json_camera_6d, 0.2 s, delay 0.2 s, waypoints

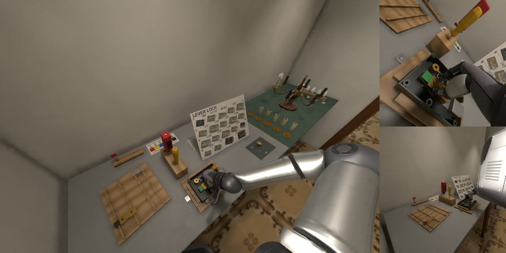R 81 280 622, -3 74 67, -56 -57 60, 7, tips 13 26 104, 14 54 105, 6 38 53, -9 36 47. Base. Camera 1505, 0 -73 -68
{"arm": {"position": [0.081, 0.280, 0.622], "rotation": [-0.828, 0.358, -0.432, -0.560, -0.566, 0.605], "gripper": 0.007, "thumb": [0.013, 0.026, 0.104], "index": [0.014, 0.054, 0.105], "middle": [0.006, 0.038, 0.053], "ring": [-0.009, 0.036, 0.047]}, "base": [0.000, 0.000, 0.000]}

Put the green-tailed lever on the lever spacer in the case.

{"arm": {"position": [0.081, 0.284, 0.624], "rotation": [-0.826, 0.357, -0.436, -0.563, -0.565, 0.604], "gripper": 0.000, "thumb": [0.014, 0.035, 0.102], "index": [0.015, 0.046, 0.102], "middle": [0.006, 0.038, 0.053], "ring": [-0.008, 0.035, 0.048]}, "base": [0.000, 0.000, 0.000]}
